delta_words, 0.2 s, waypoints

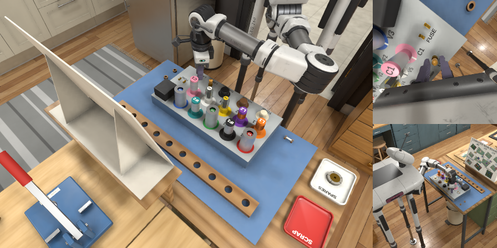R 48 625 699, 0 100 0, -8 0 100, 25. Base. Camera 1572, 0 80 59, 100 0 0

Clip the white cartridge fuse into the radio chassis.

R up 4 B500500500
